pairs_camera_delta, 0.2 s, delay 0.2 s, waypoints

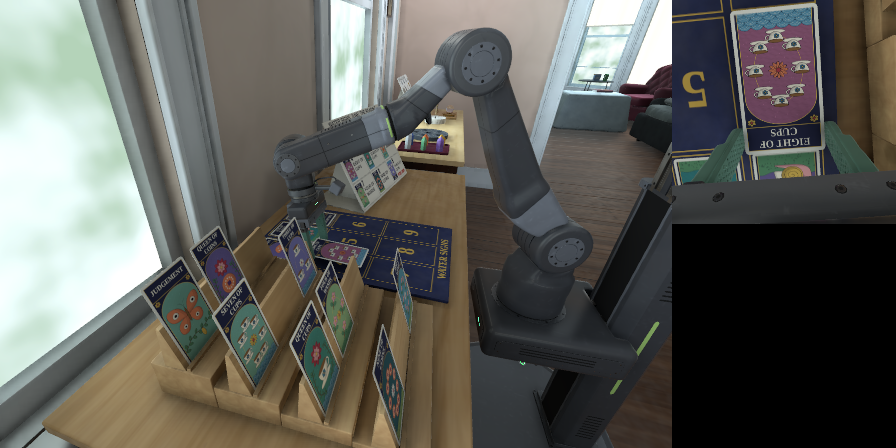R -46 49 788, 19 89 41, -32 45 -83, 80. Base. Camera 467, 0 -88 -48

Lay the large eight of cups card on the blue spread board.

position x=+2 y=+19 z=+11 rotation rx=+0.1 ry=-0.1 rz=+0.1 grip=-3 | base forward=+0 left=+1 turn_left=+0.0
